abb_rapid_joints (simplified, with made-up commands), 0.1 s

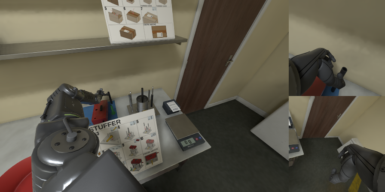R joints 127 67 -108 119 81 -75 53, 494 -266 457, 0 -1 -100, 100 0 0, 21, tips 14 16 91, 14 63 91, 6 37 63, -8 34 55, -18 32 50. L joints 62 78 -123 52 140 23 64, 424 777 160, 84 8 -53, 9 -100 0, 24, tips 13 -14 90, 13 -65 91, 5 -37 63, -8 -34 55, -18 -33 50. Torso joints 844. Base. Head 41 40. Camera 117 56 723, 58 49 -65, 65 -76 0
T_ROB_R: MoveAbsJ [127.3,67.2,-108.2,118.7,80.8,-74.5,52.7], v10, fine, tool0;
T_ROB_R: g_MoveTo 20.9;
T_ROB_R: Set_thumb [13.5,16.3,90.7];
T_ROB_R: Set_index [13.8,62.9,91.3];
T_ROB_R: Set_middle [5.5,36.6,62.6];
T_ROB_R: Set_ring [-8.0,33.6,55.2];
T_ROB_R: Set_little [-18.0,32.5,49.9];
T_ROB_L: MoveAbsJ [61.6,78.0,-122.5,52.2,140.5,23.2,63.6], v10, fine, tool0;
T_ROB_L: g_MoveTo 23.7;
T_ROB_L: Set_thumb [13.3,-14.4,90.2];
T_ROB_L: Set_index [13.3,-65.0,91.2];
T_ROB_L: Set_middle [5.1,-36.5,62.7];
T_ROB_L: Set_ring [-8.4,-33.8,55.4];
T_ROB_L: Set_little [-18.2,-33.1,50.4];
Set_torso [844.2];
Set_base [0.0,0.0,0.0];
Set_head [40.5,40.5];

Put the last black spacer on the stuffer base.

T_ROB_R: MoveAbsJ [127.9,67.0,-108.3,118.5,81.3,-74.8,52.5], v50, fine, tool0;
T_ROB_R: g_MoveTo 21.0;
T_ROB_R: Set_thumb [13.0,15.9,90.6];
T_ROB_R: Set_index [13.5,63.6,91.4];
T_ROB_R: Set_middle [5.5,36.6,63.0];
T_ROB_R: Set_ring [-8.0,33.6,55.3];
T_ROB_R: Set_little [-17.5,32.8,50.3];
T_ROB_L: MoveAbsJ [62.3,78.8,-122.3,53.1,141.0,23.0,62.2], v50, fine, tool0;
T_ROB_L: Set_thumb [13.2,-14.4,90.1];
T_ROB_L: Set_index [13.4,-64.2,90.7];
T_ROB_L: Set_ring [-8.4,-33.8,55.6];
T_ROB_L: Set_little [-18.1,-33.1,50.5];
Set_torso [836.5];
Set_head [40.4,40.4];
